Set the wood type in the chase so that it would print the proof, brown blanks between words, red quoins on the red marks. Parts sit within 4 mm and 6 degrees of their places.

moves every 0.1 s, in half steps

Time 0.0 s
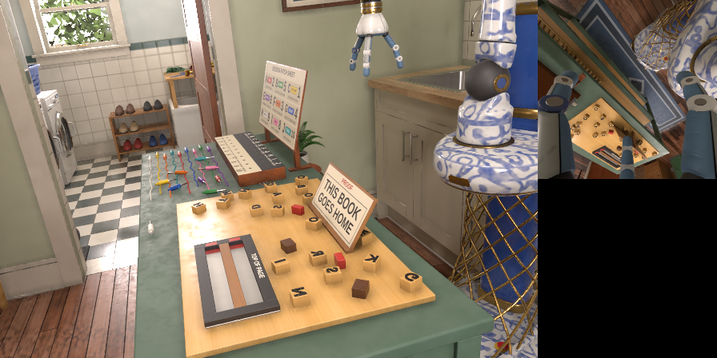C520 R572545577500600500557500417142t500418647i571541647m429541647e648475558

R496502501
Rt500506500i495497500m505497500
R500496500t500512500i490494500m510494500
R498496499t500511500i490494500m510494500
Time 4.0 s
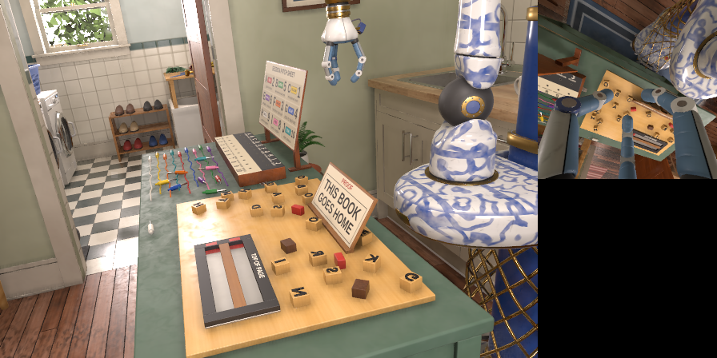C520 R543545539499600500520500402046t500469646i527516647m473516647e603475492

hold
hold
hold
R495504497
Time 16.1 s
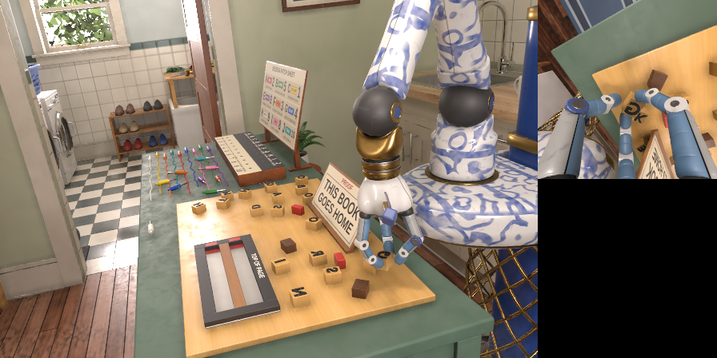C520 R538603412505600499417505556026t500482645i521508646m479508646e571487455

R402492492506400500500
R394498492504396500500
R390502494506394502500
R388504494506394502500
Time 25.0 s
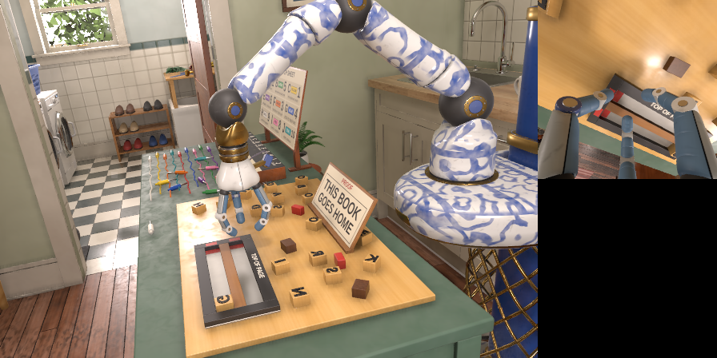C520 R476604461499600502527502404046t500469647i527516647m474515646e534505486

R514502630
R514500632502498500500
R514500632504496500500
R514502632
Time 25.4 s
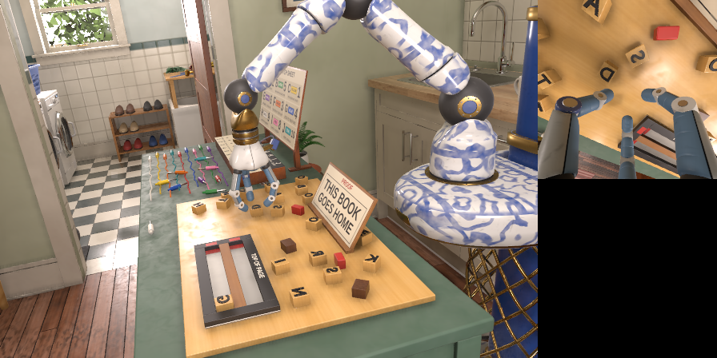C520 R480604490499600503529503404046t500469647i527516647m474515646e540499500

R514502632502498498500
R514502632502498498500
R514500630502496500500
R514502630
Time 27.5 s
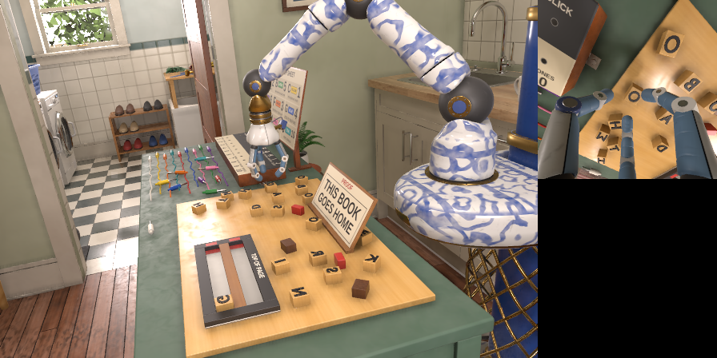C520 R488605539499600505532505406046t500469647i527516647m474515646e548499521

R498512504
R498520508500498500500
R496528506
R496534504t500503500i498499500m502499500
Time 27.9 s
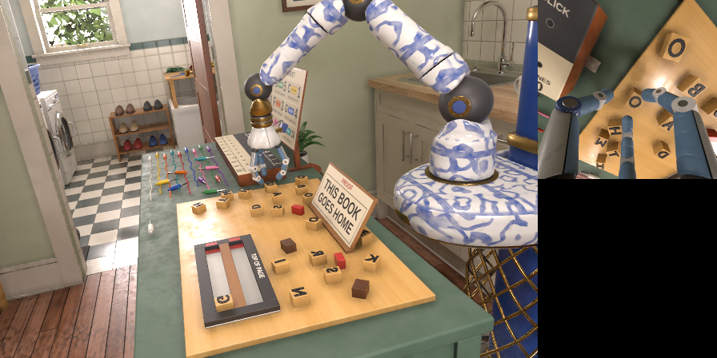C520 R488608540499600505533505406046t500469647i527516647m474515646e547501522

R496528502t500509500i493496500m507496500
R496516502t500513500i490494500m510494500
Rt500506500i490494500m509495500
R496504500t500506500i500500499m500501500
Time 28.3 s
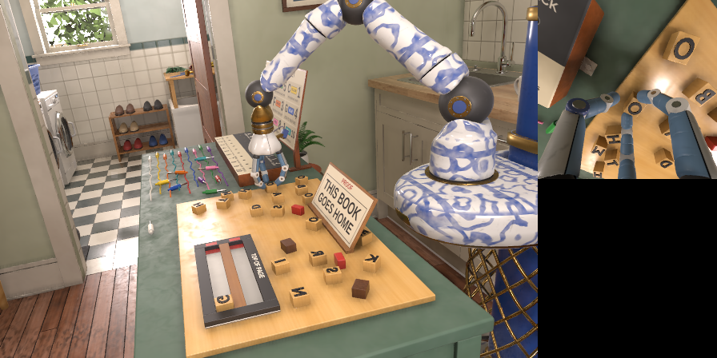C520 R488612540499600505533505406029t500480647i521511647m479511647e546502523

Rt500502499i496499498m504499498
Rt500504497i492497496m508497496
Rt500503498
hold
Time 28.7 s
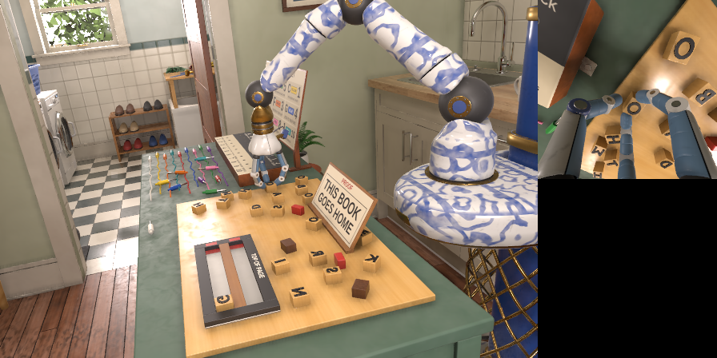C520 R488612540499600505533505406026t500483645i521510646m479509646e546502523

hold
hold
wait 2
R496492502
R496478498
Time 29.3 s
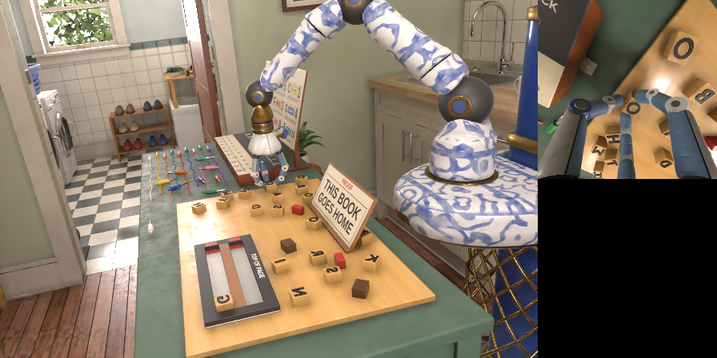C520 R488611540499600505533505406025t500484645i521509646m479509646e546502523

R494464484498500502500
R488460466
R482468432498502502500
R478480400498504502500
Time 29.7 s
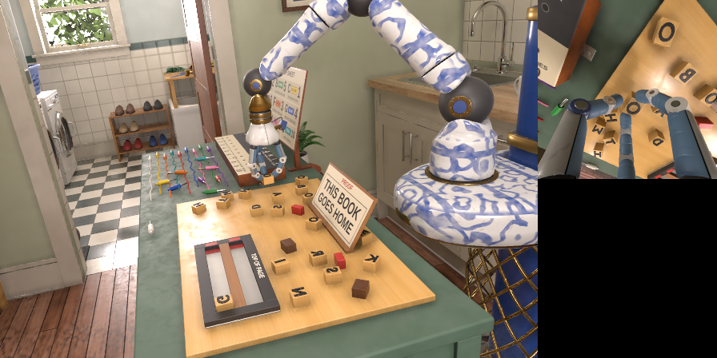C520 R487603532497600504532505406025t500484645i521509646m479509646e548497518

R474490378498504502500
R474498368496502502500
R472500368496502504500
R472502368496504504500
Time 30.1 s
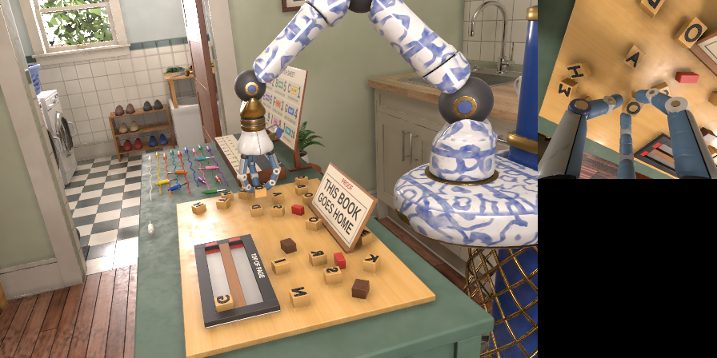C520 R482602504495600503530505405025t500484645i521509646m479509646e545496506

R472502366496504504500
R472502364496502504500
R472502366496502504500
R472500366496504504500
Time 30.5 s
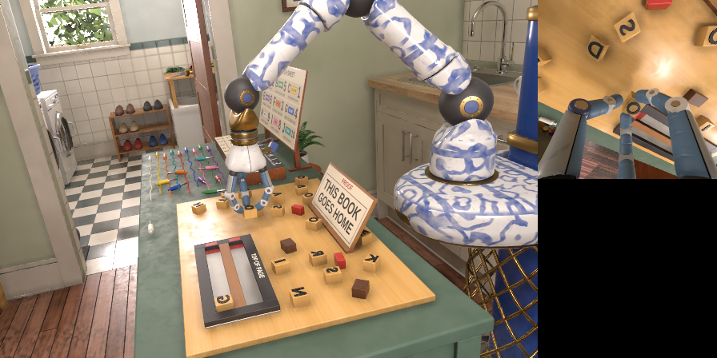C520 R476602474492600502528504404025t500484645i521509646m479509646e540498494

R472500366496504504500
R472502362496502504500
R472502364496502504500
R470500364496504504500
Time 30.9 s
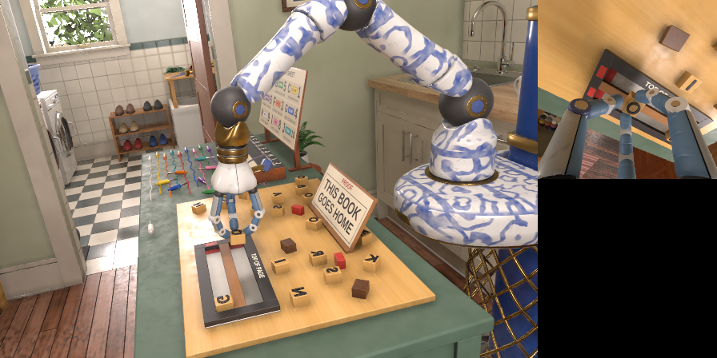C520 R471602445490599500525503403025t500484645i521509646m479509646e534505479

R472502366496504504500
R472506374496502504500
R476514400498502504500
R480522430498502504500
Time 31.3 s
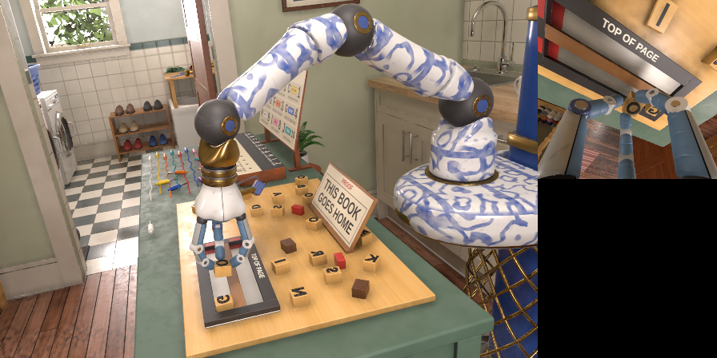C520 R466603419488599499522502403025t500484645i521509646m479509646e530516464

R486522462
R490518486
R492512496
hold
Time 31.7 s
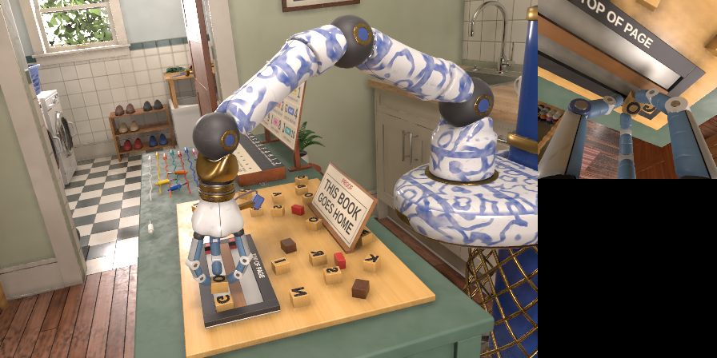C520 R465606415486599498522501402025t500484645i521509646m479509646e529520461

hold
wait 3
R494502494
hold
hold
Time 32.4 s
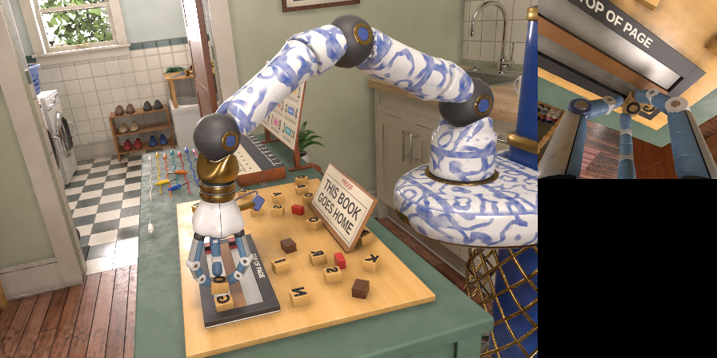C520 R466606414486599498522501402025t500484645i521509646m479509646e529520461

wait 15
R494508492t500499500i494500498m506500498
R496514490502500498500i493499498m507499498
R498514492t500500499
R498510494t500501500
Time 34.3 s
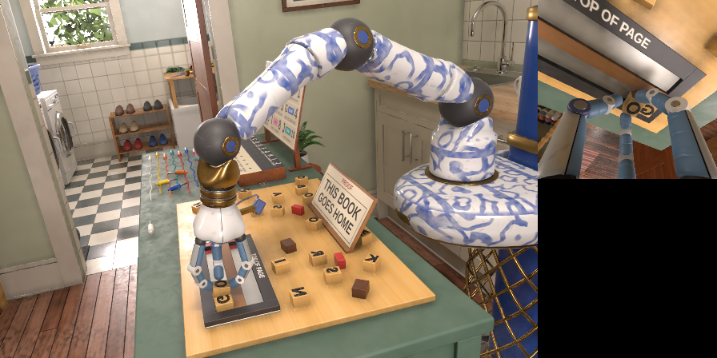C520 R466608414487599499522502402025t500484645i521509646m479509646e529521459

R496506494
R496506494500500498500
R492508494500500494500
R490508492502500490500
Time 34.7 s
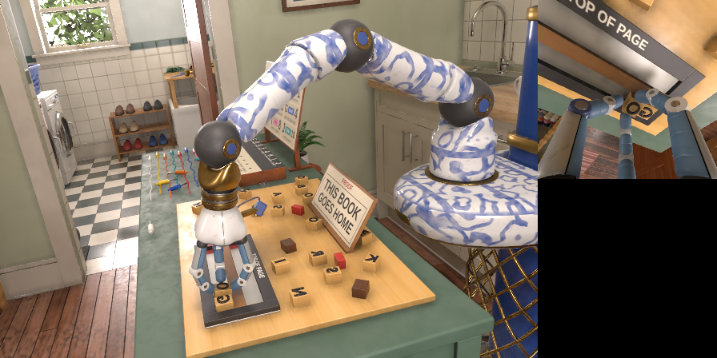C520 R467610413489599499522501402024t500485645i521509646m479509646e528522459

R486508490502500486500
R484508490504500484500
R484508492504500488500
R488508492502500492500
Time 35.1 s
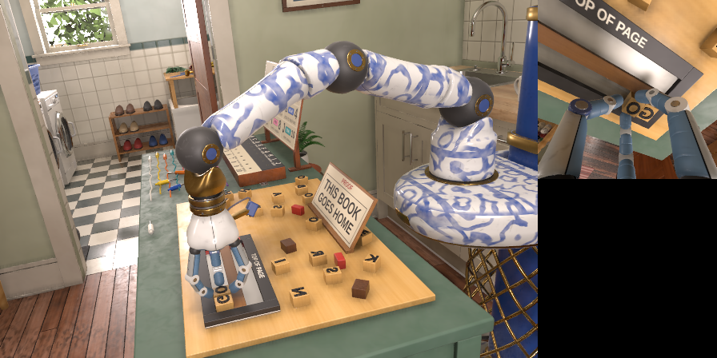C520 R466611412499600501522502402024t500485645i521509646m479509646e525531456

hold
R488504494
hold
hold
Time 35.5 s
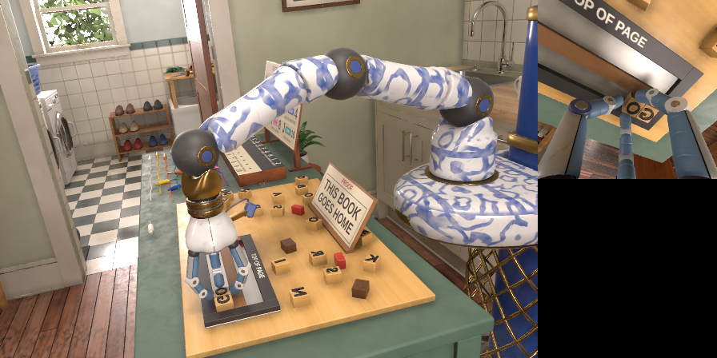C520 R466611412500600502522502403024t500485645i521509646m479509646e525533456

Rt500499500
R490500494t500496500i496501498m505501498
Rt500491502i501503500m500504500
Rt500488502i504505501m496505501
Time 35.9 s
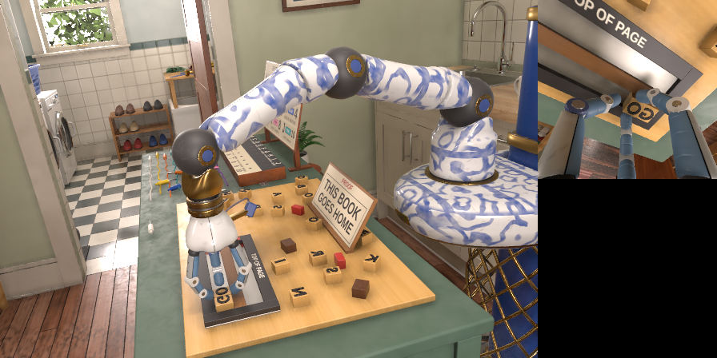C520 R466611412500600502522502402031t500479646i522511646m478511646e525533456

Ri504505501m496505501
Rt500494500i503504500m496504500
Ri502502500m498502500
Rt500499500
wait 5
R490502494
hold
hold
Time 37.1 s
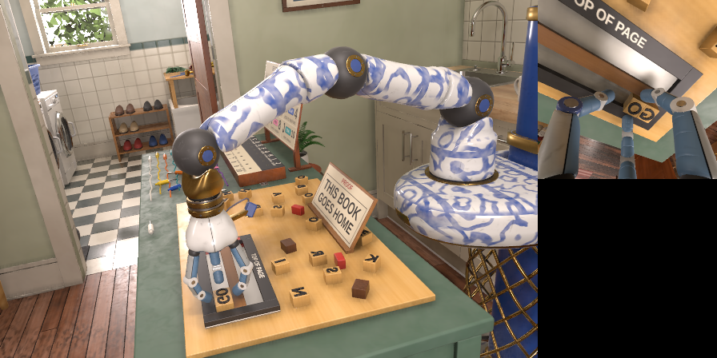C520 R466611412500600502522502402043t500471647i526515647m475515647e525533456

R490490494
R492476496
R504458504500506500500
R522444518502516498500t500497500i502501500m498501500
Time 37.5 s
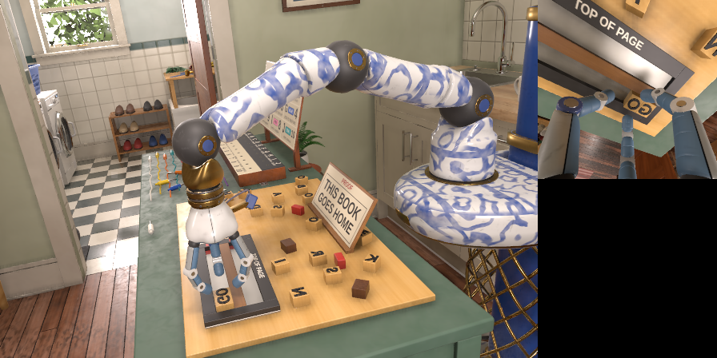C520 R467606413500600502520502402043t500471647i526515647m475515647e526528457

R554434542504528498500t500495500i504502500m496502500
R584430562506538498500
R604432578506546498500
R612440582506548498500
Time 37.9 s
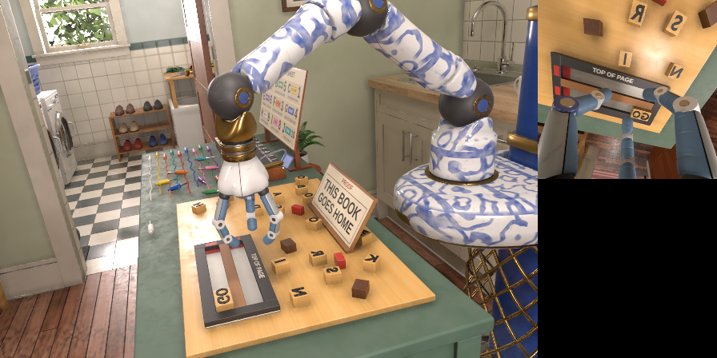C520 R485591426500600504493504400051t500466647i529517647m471517647e539502467

R614458584506548496500
R614476584508550496500
R614488584508550494500
R612496582506548494500
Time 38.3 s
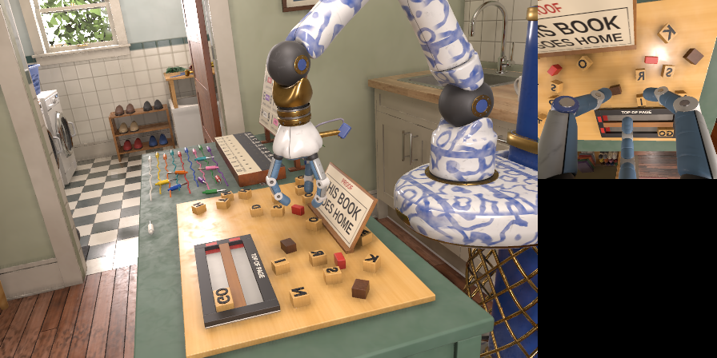C520 R510584445503600507458508410052t500466647i529517647m471517647e561484477

R612500582506548494500
R610502580506548494500
R600502572506546494500
R584502560504540494500
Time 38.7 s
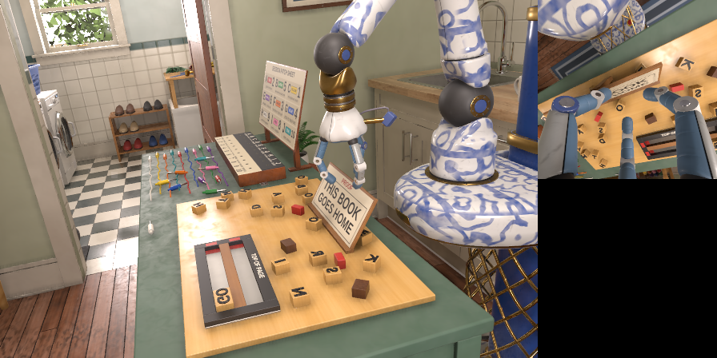C520 R535583462508599508429512430052t500466647i529517647m471517647e583476483

R552502538504528494500
R524502518502516494500
R506502506502506496500
hold
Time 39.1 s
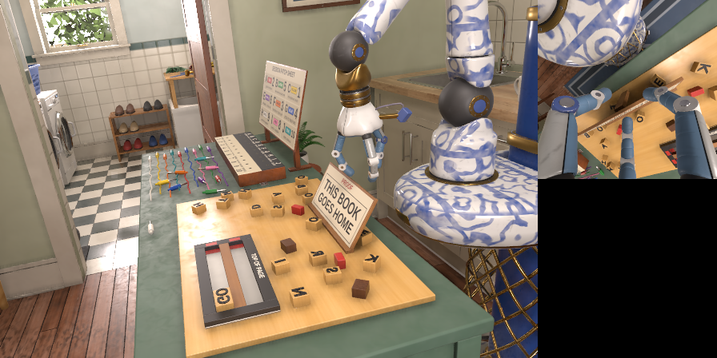C520 R543584467512599508420514441052t500466647i529517647m471517647e590475485

hold
hold
hold
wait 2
R496500498
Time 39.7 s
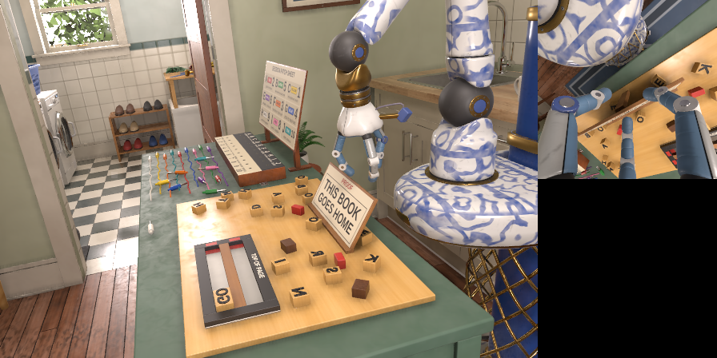C520 R543584467512599508420515441052t500466647i529517647m471517647e590475485

R496498498
hold
hold
hold
R492502496500504500500
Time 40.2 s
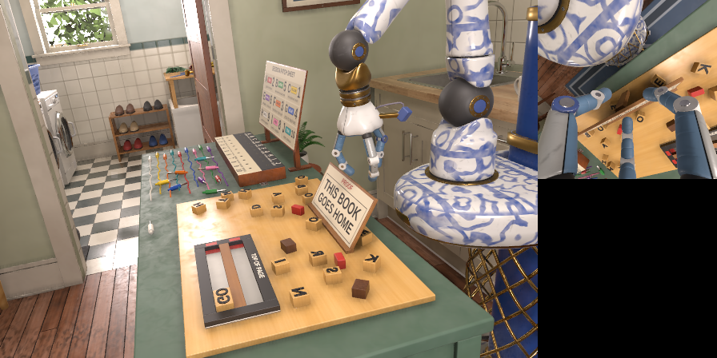C520 R543583467512599508420515441052t500466647i529517647m471517647e590475485

R490504490500512500500
R482508480500526500500
R476512472500538500500
R472514468500544502500
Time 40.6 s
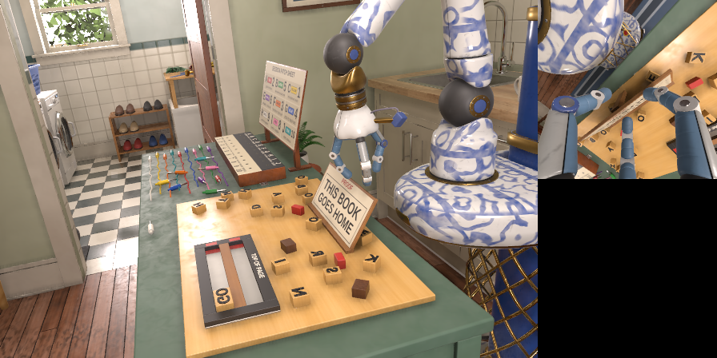C520 R540585464513599506411515457052t500466647i529517647m471517647e585476484

R472518468500544504500
R480526480496530510500
R488536490494514518500
R490542496494504522500
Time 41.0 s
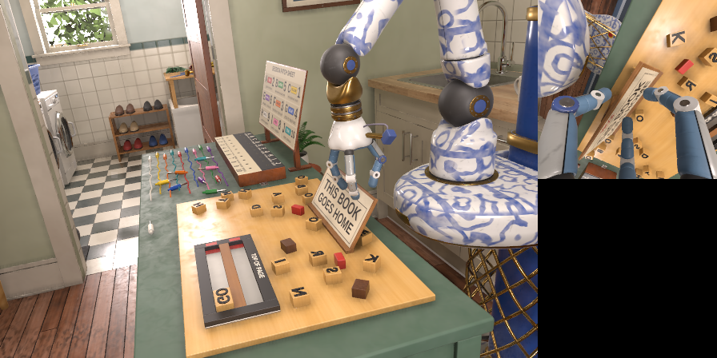C520 R536590459507600502403507478052t500466647i529517647m471517647e581477483

R486544496494500522500
R480542494494500522500
R480540494496500524500
R480542494496500524500
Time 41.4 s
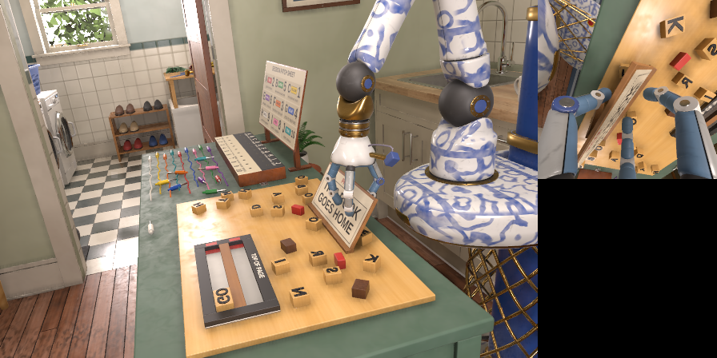C520 R533599458490599498403490479052t500466647i529517647m471517647e579477482

R480540494494498522500
R486524494
R494508496498500504500
hold
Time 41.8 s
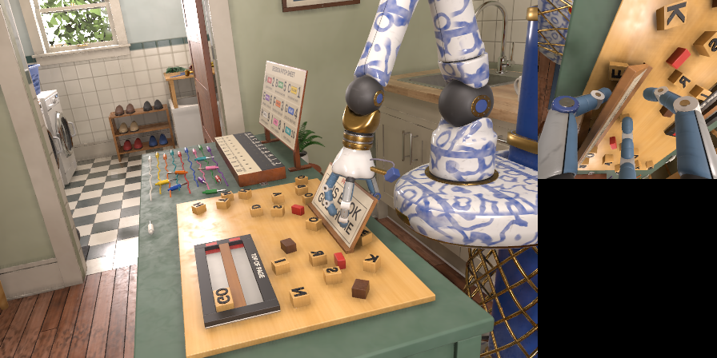C520 R530604458480598495404480479052t500466647i529517647m471517647e576478481

hold
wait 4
R498504496
hold
hold
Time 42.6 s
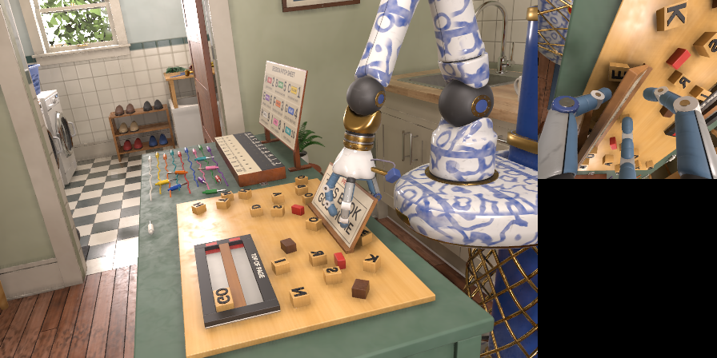C520 R530605457480598495404479479052t500466647i529517647m471517647e576478481

hold
R496504498
hold
R496502496
R496502496
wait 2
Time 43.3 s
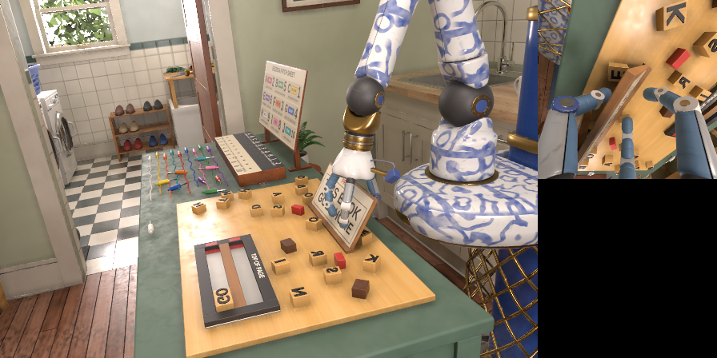C520 R530605457480598495404479479052t500466647i529517647m471517647e576478481

R496490498
R500476500
R510460508
R518450514
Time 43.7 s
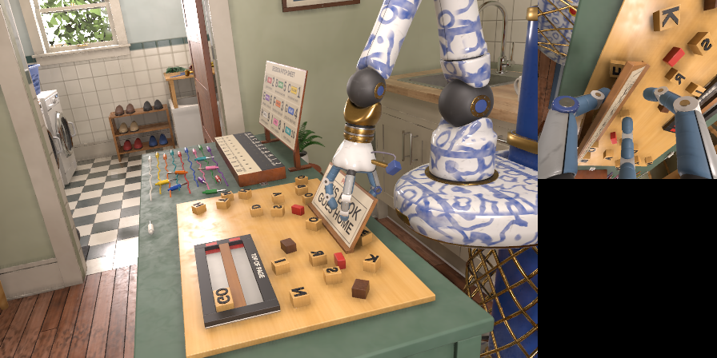C520 R531599458480598495404479479052t500466647i529517647m471517647e582476483

R514466508
R502490500
R494502498502500498500
R496502498
